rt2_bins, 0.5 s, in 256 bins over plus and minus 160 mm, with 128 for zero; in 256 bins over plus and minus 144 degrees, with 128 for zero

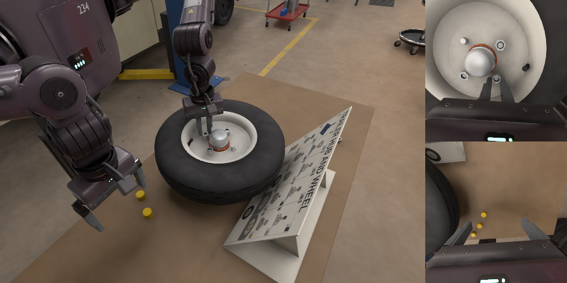R 338 -260 221, -1 1 -100, -25 -97 0, 110. L 404 69 158, 0 0 -100, -85 -53 0, 18. Base. Camera 624 -442 664, -25 66 -71, 95 32 -4

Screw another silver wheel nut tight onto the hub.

0 128 128 128 128 128 128 0 129 128 129 128 128 116 178 128 128 128
